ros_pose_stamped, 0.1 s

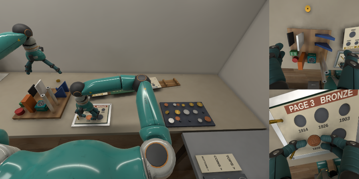R 401 81 12, 0 -2 -100, -18 -98 2, 35, tips 0 -27 129, 12 24 131, -12 25 131. L 608 351 189, 0 0 -100, 0 -100 0, 126, tips 0 88 137, 12 -87 138, -12 -87 138. Base. Camera -30 -130 651, 72 -8 -68, -6 -100 6
right_pose: {position: {x: 0.4009, y: 0.0810, z: 0.0119}, orientation: {x: 0.996, y: -0.090, z: 0.003, w: 0.008}}
right_gripper: {position: 0.0346}
right_thumb: {thumb_x: 0.0000, thumb_y: -0.0273, thumb_z: 0.1295}
right_index: {index_x: 0.0115, index_y: 0.0241, index_z: 0.1310}
right_middle: {middle_x: -0.0115, middle_y: 0.0247, middle_z: 0.1310}
left_pose: {position: {x: 0.6078, y: 0.3509, z: 0.1891}, orientation: {x: -1.000, y: -0.001, z: 0.001, w: 0.000}}
left_gripper: {position: 0.1261}
left_thumb: {thumb_x: 0.0000, thumb_y: 0.0885, thumb_z: 0.1374}
left_index: {index_x: 0.0115, index_y: -0.0868, index_z: 0.1384}
left_middle: {middle_x: -0.0115, middle_y: -0.0868, middle_z: 0.1383}
base: {forward: 0.0000, left: 0.0000, turn_left: 0.000}

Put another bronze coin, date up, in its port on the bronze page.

right_pose: {position: {x: 0.4003, y: 0.0789, z: 0.0119}, orientation: {x: 0.996, y: -0.090, z: 0.003, w: 0.008}}
right_gripper: {position: 0.0350}
right_thumb: {thumb_x: 0.0000, thumb_y: -0.0269, thumb_z: 0.1295}
right_index: {index_x: 0.0115, index_y: 0.0240, index_z: 0.1310}
right_middle: {middle_x: -0.0115, middle_y: 0.0244, middle_z: 0.1309}
left_pose: {position: {x: 0.6076, y: 0.3507, z: 0.1893}, orientation: {x: -1.000, y: -0.001, z: 0.001, w: 0.000}}
left_thumb: {thumb_x: 0.0000, thumb_y: 0.0885, thumb_z: 0.1367}
left_index: {index_x: 0.0115, index_y: -0.0876, index_z: 0.1378}
left_middle: {middle_x: -0.0115, middle_y: -0.0870, middle_z: 0.1389}
base: {forward: 0.0001, left: -0.0001, turn_left: 0.000}
